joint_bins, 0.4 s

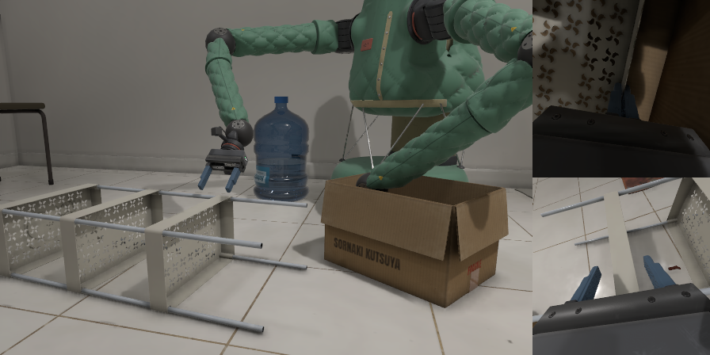R joints 88 17 -129 94 8 -32 -78, 827 99 235, 60 48 -64, 63 -78 1, 76. L joints 60 57 -119 114 43 -73 -1, 432 380 31, -6 34 -94, 99 17 0, 3. Torso joints 184. Camera 1219 1094 461, -48 -86 -19, -87 49 -1

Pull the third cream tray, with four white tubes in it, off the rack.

128 128 128 128 128 128 128 176 128 128 128 128 128 128 128 46 128
